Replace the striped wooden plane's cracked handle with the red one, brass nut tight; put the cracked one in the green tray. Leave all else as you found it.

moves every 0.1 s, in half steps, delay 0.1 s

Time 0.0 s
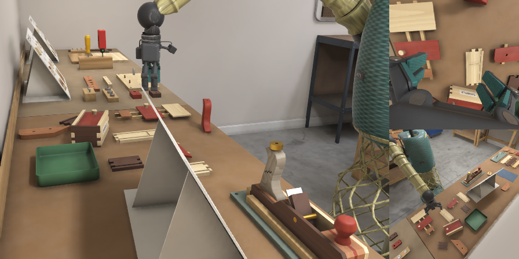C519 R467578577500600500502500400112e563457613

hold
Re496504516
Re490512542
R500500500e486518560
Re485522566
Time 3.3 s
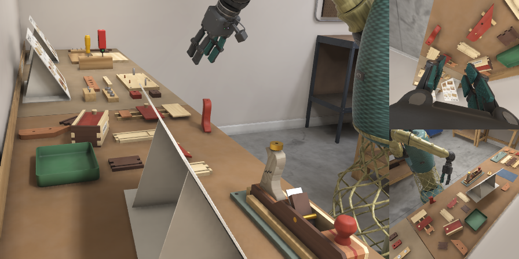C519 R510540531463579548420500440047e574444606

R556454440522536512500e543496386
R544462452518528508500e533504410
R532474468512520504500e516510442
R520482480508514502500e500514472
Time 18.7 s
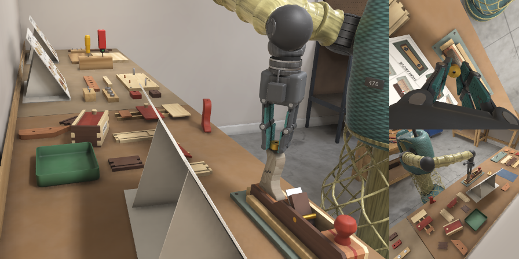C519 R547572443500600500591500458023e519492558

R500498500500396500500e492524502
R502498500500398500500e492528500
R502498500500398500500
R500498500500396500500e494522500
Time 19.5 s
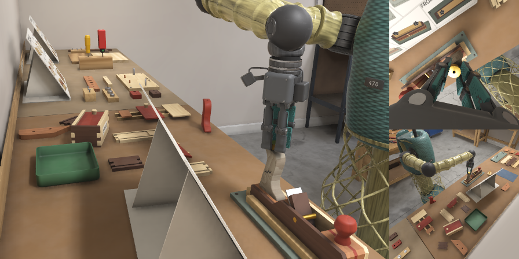C519 R547572444500600500544500590023e516503559

R502498500500398500500e496518500
R500498500500398500500e496520500
R500498498500398500500
R502498500500396500500e498514498
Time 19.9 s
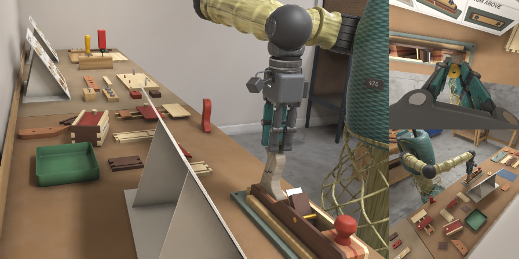C519 R547572444500600500470500595023e515507559

R502498500500396500500e498518496
R500498500500396500500e498518496
R500498498500398500500e498516498
R500498500500398500500e498514498
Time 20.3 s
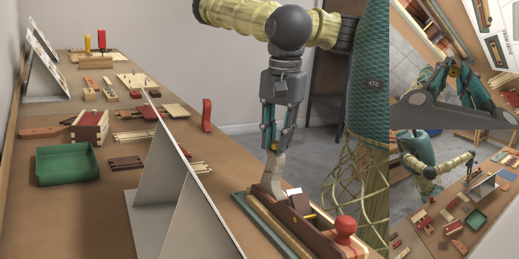C519 R547572444500600500412500547023e514510559

R502498500500412500500
R502498500500452500500
hold
hold
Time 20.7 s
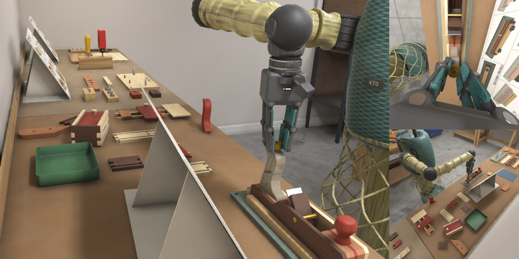C519 R547572443500600500400500490023e514512559

R500498500500500500500
hold
R500498500500500500515
hold
hold
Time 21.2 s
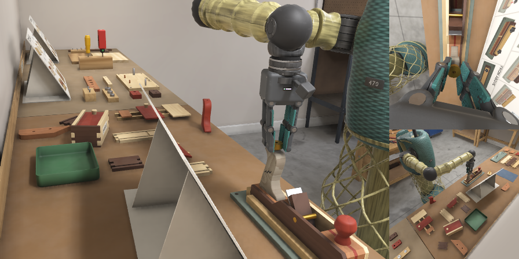C519 R547572443500600500401500489028e514512559

hold
R502500500500516500500e500506498
R502500500500556500500
R500500500500588500500e502488500
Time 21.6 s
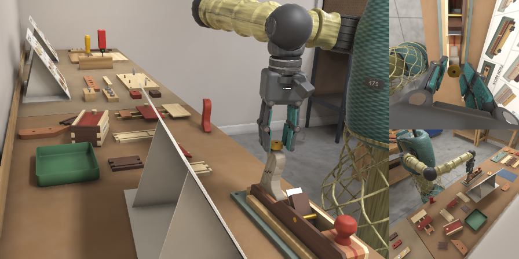C519 R547572443500600500400500494038e514512559

R500498500500600500500e502490498
R500500500500602500500e502488500
R500500500500602502500e502486502
R502498500500602502500
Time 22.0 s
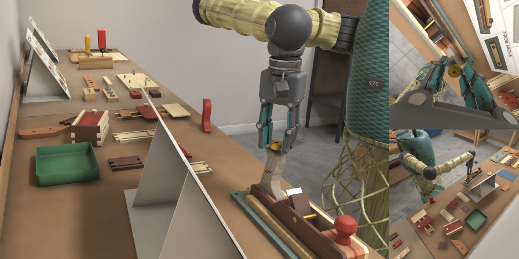C519 R547572443501600500420500560038e514510559

R502498500500604500500e504482498
R500498500500604500500e502486502
R500500500500602500500
R500500500500602500500e504482500
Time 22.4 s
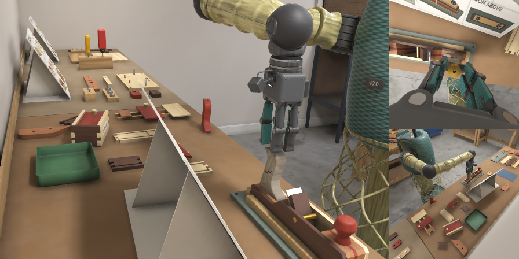C519 R547572444500600500485500599038e515506559

R502500498500602500500
R500500500500602500500e504482500
R500498500500602500500e504482500
R502500500500602500500e506480500
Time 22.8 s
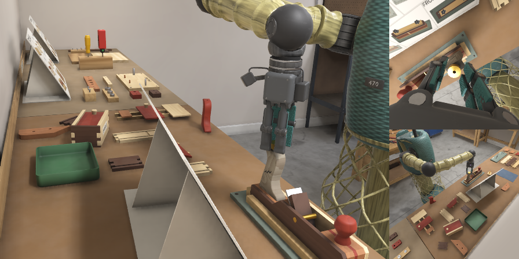C519 R547572443500600500557500582038e516501559

R502500500500604500500e508476498
R500498500500604500500e508474498
R500496498500604500500e508474498
R500500500500602500500e508476498
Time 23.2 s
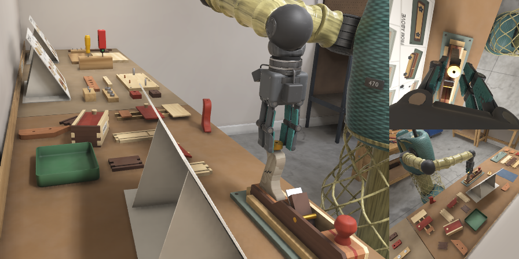C519 R547572443500600500598500519038e518497559

R500500500500602500500e510472498
R500500500500604500500e510472498
R502498500500606500500e510472498
R500498500500608500500e512470498
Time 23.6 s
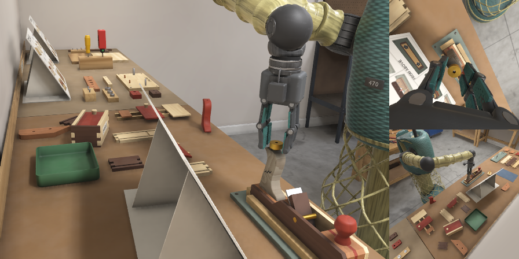C519 R547572443500600500584500445038e520491558

R500500500500606500500e514468496
R500500500500608500500e514470496
R502500500500608500500
R502498500500608500500e520462494
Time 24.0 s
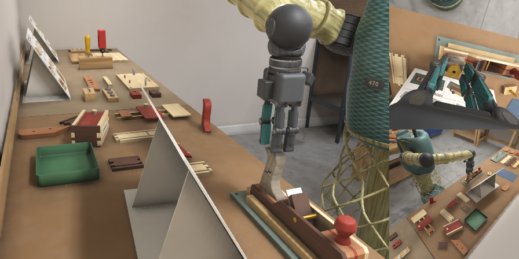C519 R547572443500600500518500402038e522484557

R500498500500608500500e518466494
R500500500500598500475
R500500500500558500500e512478496
hold
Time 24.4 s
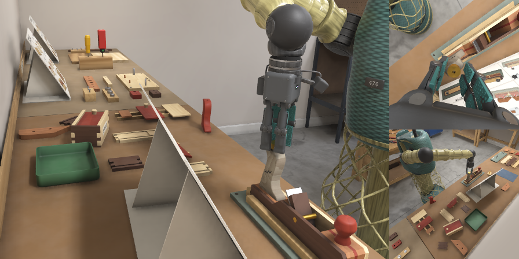C519 R547572443500600500444500417038e527476555

hold
R500500500500490500500
R500500500500450500500e488518506
R500500500500412500500e480534508
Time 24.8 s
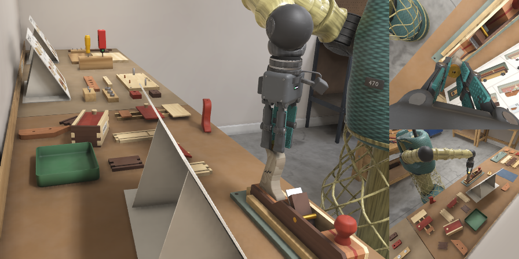C519 R547572443500600500439500421023e527476555

R500500500500394500500e478540508
R500500500500392500500e480538508
R500500500500392500500e482536506
R500500500500392500500e484536506
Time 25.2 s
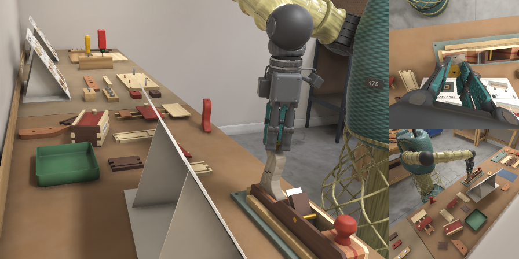C519 R547572443500600500507500400023e523483557

R500500500500392500500e486534504
R500500500500392500500e486534504
R500500498500394500500
R500500498500396500500e490528502
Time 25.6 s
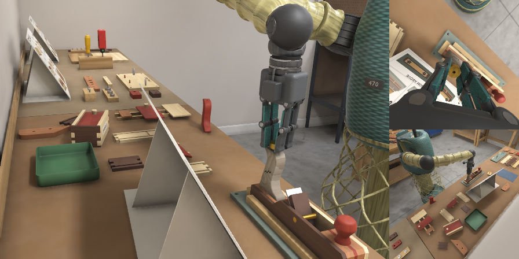C519 R547572444500600500576500435023e520490558

R500500498500398500500e490530502
R500500498500398500500e490528502
R502500498500396500500e492526500
R502500498500396500500e494524498
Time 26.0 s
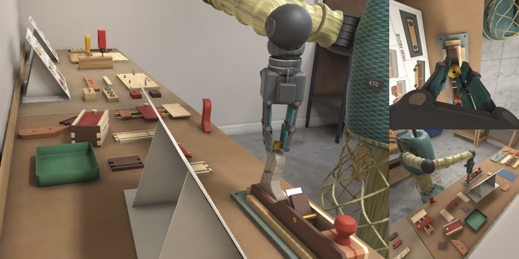C519 R546572444500600500600500507023e518496559

R502500498500396500500e494524500
R502500498500398500500e494522502
R502500500500398500500e494522500
R502500498500396500500e494524500
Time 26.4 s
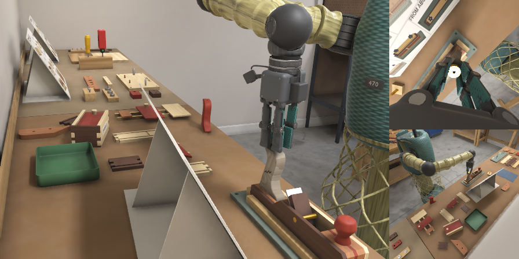C519 R547572444500600500567500574023e516501559

R502498498500398500500
R502498500500396500500e496518500
R502498500500398500500e496522498
R500500500500396500500e496520500
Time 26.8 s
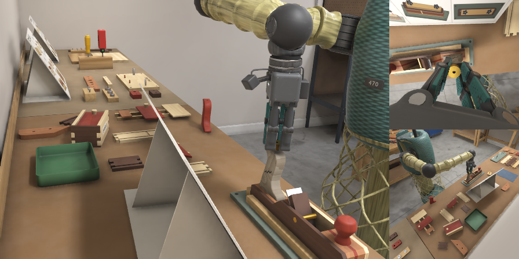C519 R547572443500600500496500600023e515505559

R500498500500396500500e496518502
R500498500500398500500
R500498500500398500500e498514498
R500498500500398500500e496518502
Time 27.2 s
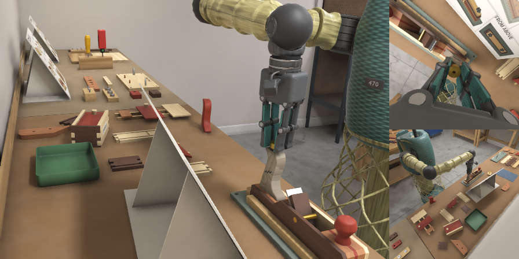C519 R547572443500600500427500569023e514509559

R500498502500396500500e496520502
R500498502500402500500
R500498500500436500500
R500498500500474500500
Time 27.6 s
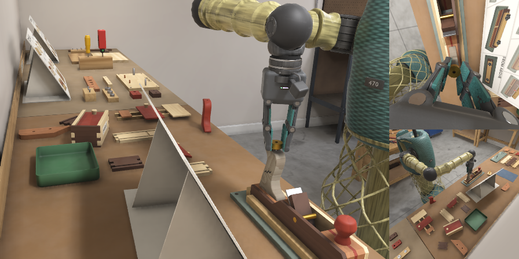C519 R547572444500600500400500501023e514512559

hold
hold
R502498500
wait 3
R504496500
Re500504498
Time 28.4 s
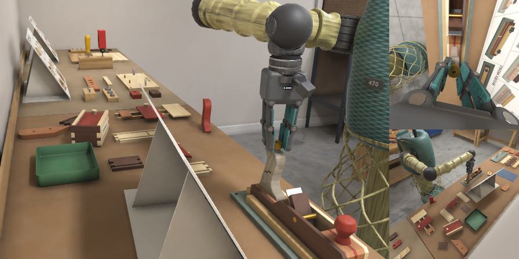C519 R547572444500600500401500489023e514512559

hold
R500498498
hold
R502496500500500500515
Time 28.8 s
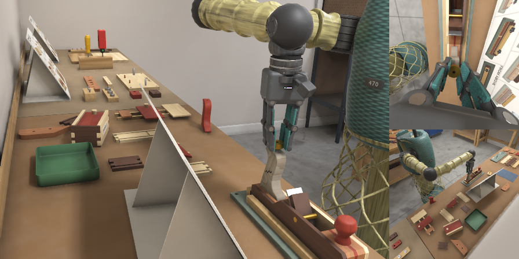C519 R547572444500600500401500490023e514513559

hold
R500498500
hold
R500502500500520500500
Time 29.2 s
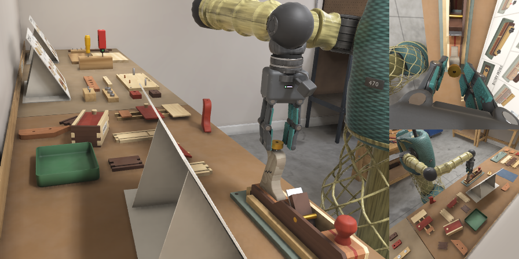C519 R547571443500600500401500489038e514512559

R500500500500560500500e502492498
R502498500500590500500e502492498
R502500500500600500500e502488500
R500500500500604500500e502486500
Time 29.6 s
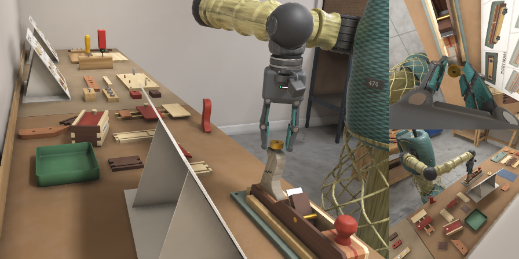C519 R547571443500600500404500527038e514511559

R500500500500604500500
R500498500500604500500e504482498
R502498500500602500500e502488502
R500500500500602500500e502488502
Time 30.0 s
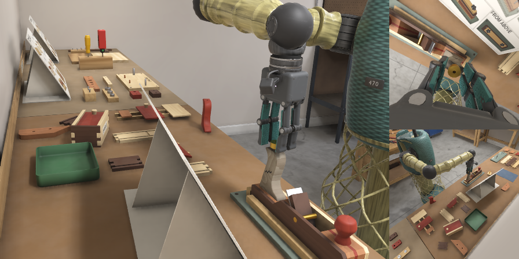C519 R547571443500600500451500587038e515507559

R500500500500602500500
R502500500500602500500e504482500
R502500500500602500500
R500500500500604500500e504482500
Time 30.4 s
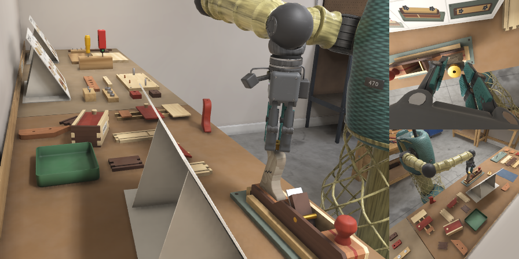C519 R547571443500600500524500597038e516504559

R500498500500604500500
R502500500500604500500e506480498
R500498500500602500500e506482498
R500500500500602500500e506480500
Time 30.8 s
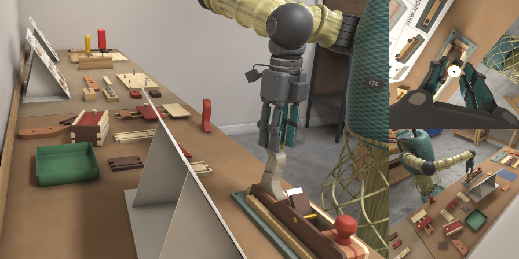C519 R547572443500600500585500552038e517499559

R500498498500602500500
R502500500500602500500e510474496
R502498500500602500500e508478498
R500500500500604500500e508478498
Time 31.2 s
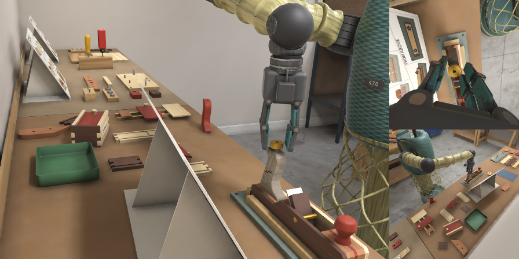C519 R547571443500600500598500479038e519494558

R498498500500602500500
R500500500500604500500e512470498
R502500500500606500500
R500500500500608500500e514468496
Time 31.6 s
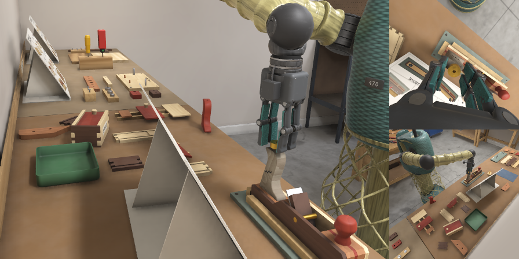C519 R547572443500600500555500417038e521488558

R500498500500608500500e514468496
R502498500500608500500e516468496
R500500500500608500500
R500498500500598500475e520464494
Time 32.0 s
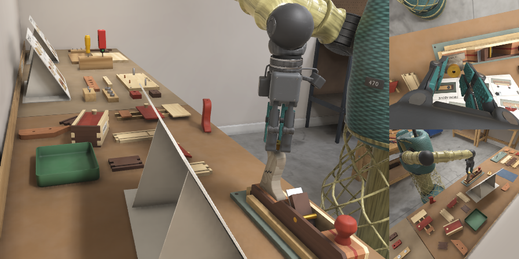C519 R547572443500600500479500402038e524481556

R500498500500558500500
R500500500500520500500
hold
R500500500500490500500
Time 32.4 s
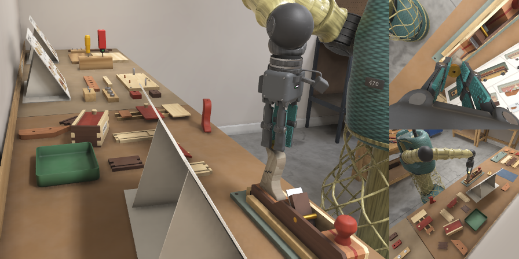C519 R547571443500600500437500422023e527475555

R500500500500452500500e488520506
R500500500500412500500e480536508
R500500500500394500500e478540508
R500500498500392500500
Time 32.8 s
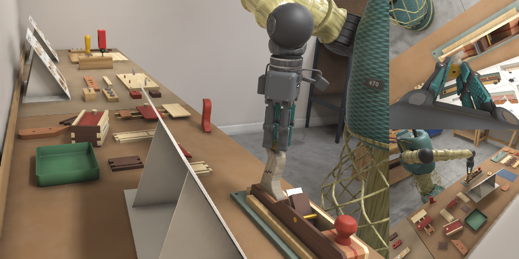C519 R547571444500600500467500406023e525479556

R502500498500392500500e482536506
R502500498500392500500
R502500500500394500500e484536506
R502500500500396500500
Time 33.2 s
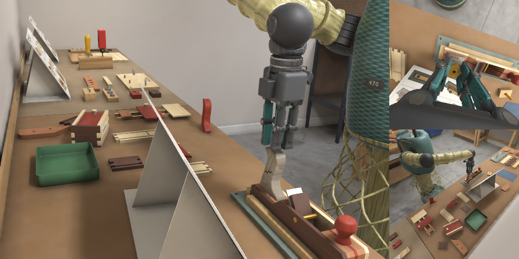C519 R547571443500600500545500411023e522486557

R502500500500398500500e488532504
R502500500500398498500
R500500500500398500500e490530500
R502500498500398500500e490530500
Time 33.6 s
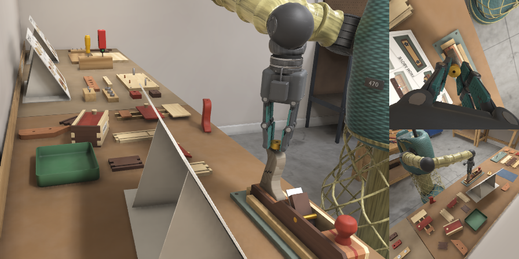C519 R547571444500600500595500468023e519493558

R502500500500398500500e490530502
R502500500500396500500
R502500500500396500500e494524498
R502500500500396500500
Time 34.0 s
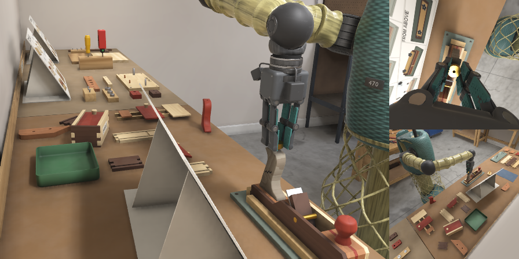C519 R547571443500600500591500543023e517498559

R500500498500398500500e494524500
R502500498500398500500e494526500
R502500500500398500500e494524500
R502500500500396500500
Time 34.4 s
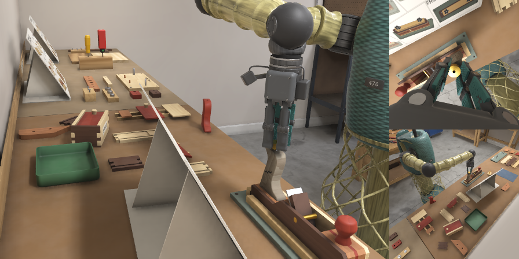C519 R547571443500600500536500593023e516503559

R502500500500396500500e496520500
R502500500500398500500e496524498
R500500500500396500500e496520500
R500500500500396500500e498516496
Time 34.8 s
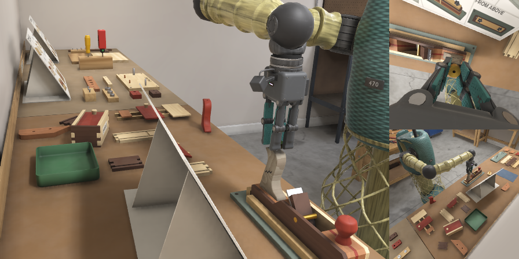C519 R547571443500600500461500592023e515508559

R502500500500398500500e498516498
R502500500500398500500e498516498
R500500500500396500500e498516498
R500500500500398500500e498514498
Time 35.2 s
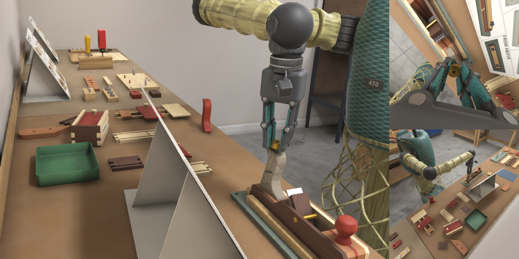C519 R547571443500600500408500539023e514511559

R502500500500432500500
R502500500500472500500
hold
hold
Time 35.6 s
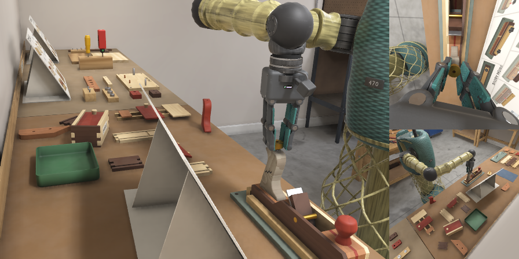C519 R547571443500600500401500490023e514513559

R500500500500500500515
hold
hold
hold
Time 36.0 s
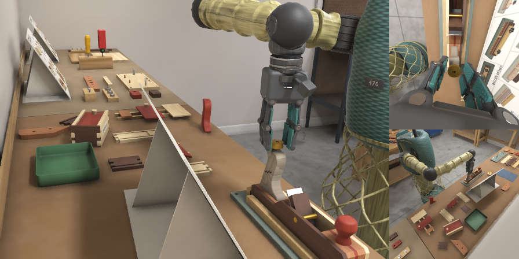C519 R547571443500600500401500489038e514513559

R500500500500516500500
R500500500500556500500e500496502
R502500500500590500500e502492498
R502500500500602500500e502488500
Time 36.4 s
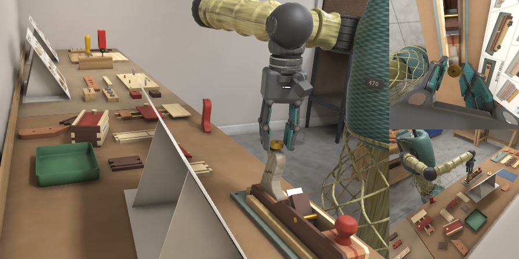C519 R547571443500600500400500507038e514512559

R502498500500604500500e502488500
R500500500500604500500
R500500500500606500500e504482498
R500498498500604500500e504484498
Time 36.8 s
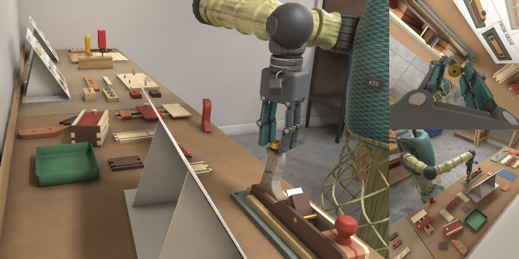C519 R547572444500600500434500575038e514509559

R502500500500606500500e504484498
R500500500500604500500e504482500
R500498500500602500500e504482500
R500500500500604500500e504480500
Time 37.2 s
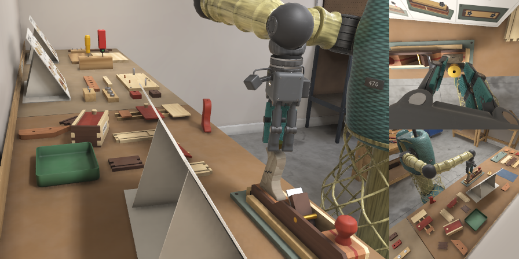C519 R547571443500600500505500600038e515505559

R502500500500604500500e504480500
R502500500500606500500e506478498
R502500500500604500500e506478500
R500498500500604500500e506478500
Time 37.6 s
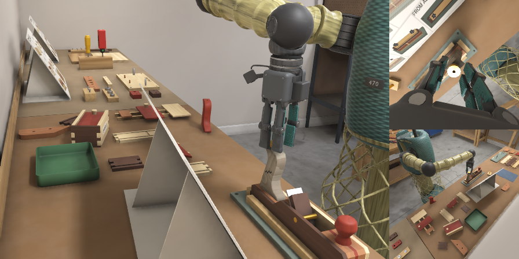C519 R547572443500600500574500567038e516501559

R500500500500604500500e508476498
R502500498500604500500e508476498
R502500500500602500500
R500498500500604500500e510470498
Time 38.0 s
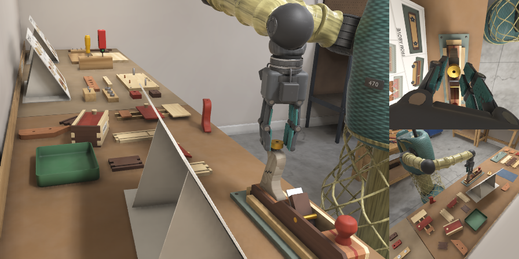C519 R547572443500600500600500496038e518496558

R500498500500604500500e508478498
R500500500500604500500
R500500500500604500500e512470496
R502498500500604500500e512472496
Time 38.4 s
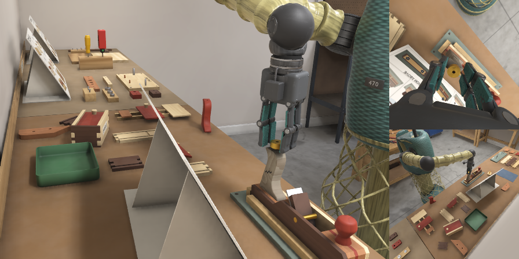C519 R547572443500600500568500427038e520489558

R500498500500594500475
R500500500500556500500e508484498
R500500500500520500500
hold
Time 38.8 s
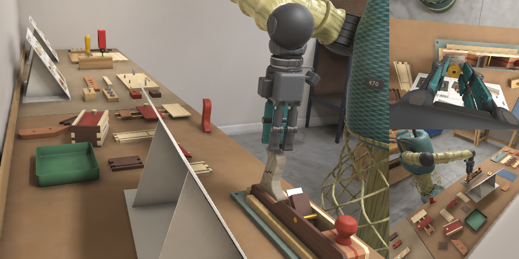C519 R547571443500600500512500401024e523484557

R500500500500490500500
R502500500500452500500e492516502
R500500500500414500500e486530504
R500500500500398500500
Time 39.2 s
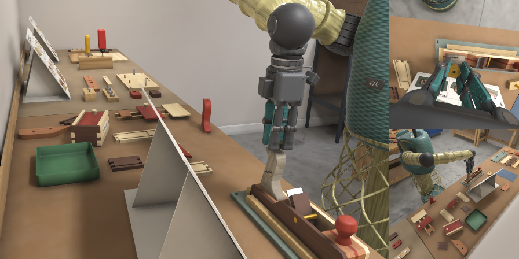C519 R547571443500600500525500403023e522485557

R500500498500396500500e488530504
R502500498500394500500e486534504
R502500498500396498500e488532504
R502500500500394500500e490530502
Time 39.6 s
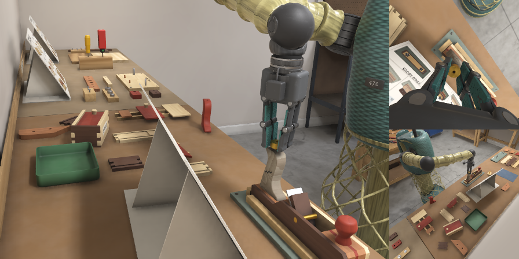C519 R547571443500600500585500448023e519492558

R502500498500394500500
R502500498500394500500e490528504
R502500498500396500500
R502500498500396500500e492526502
